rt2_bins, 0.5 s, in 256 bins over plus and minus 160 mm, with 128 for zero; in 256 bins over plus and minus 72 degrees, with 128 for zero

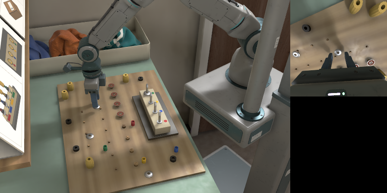R 369 477 40, -1 -1 -100, 81 -59 0, 39. Base. Camera -543 916 867, 63 -46 -63, -59 -81 0

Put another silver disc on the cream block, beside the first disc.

0 128 128 124 128 128 128 165 128 128 128
